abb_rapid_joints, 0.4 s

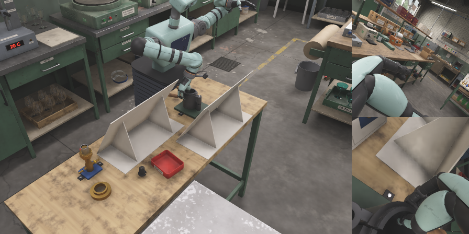R joints 131 82 -118 114 -121 118 -72, 459 -339 88, -2 18 -98, -17 -97 -17, 5, tips 12 29 104, 17 46 105, 3 46 106. L joints 20 101 50 142 -151 106 -65, 421 295 391, 88 -43 -20, -45 -89 -6, 81, tips 13 10 103, 18 -89 104, 3 -89 105. Torso joints 162. Base. Camera 1299 -1374 1000, -52 59 -62, 75 66 0
T_ROB_R: MoveAbsJ [130.7,82.2,-117.6,114.0,-121.0,117.6,-72.2], vmax, fine, tool0;
T_ROB_R: g_MoveTo 4.9;
T_ROB_R: Set_thumb [12.0,28.6,104.0];
T_ROB_R: Set_index [17.4,45.8,105.1];
T_ROB_R: Set_middle [3.1,46.3,105.7];
T_ROB_L: MoveAbsJ [20.4,100.8,49.8,142.3,-151.2,105.9,-64.6], vmax, fine, tool0;
T_ROB_L: g_MoveTo 80.6;
T_ROB_L: Set_thumb [12.7,10.3,103.3];
T_ROB_L: Set_index [17.8,-89.0,104.3];
T_ROB_L: Set_middle [3.4,-89.5,105.3];
Set_torso [162.4];
Set_base [0.0,0.0,0.0];

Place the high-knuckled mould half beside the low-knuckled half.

T_ROB_R: MoveAbsJ [130.3,80.4,-117.6,112.2,-119.3,119.7,-71.3], vmax, fine, tool0;
T_ROB_R: g_MoveTo 0.0;
T_ROB_R: Set_thumb [15.9,63.5,85.0];
T_ROB_R: Set_index [16.0,22.7,91.7];
T_ROB_R: Set_middle [4.2,32.6,98.1];
T_ROB_L: MoveAbsJ [20.4,100.6,50.0,142.4,-151.3,106.1,-64.8], vmax, fine, tool0;
Set_base [0.0,0.2,0.0];
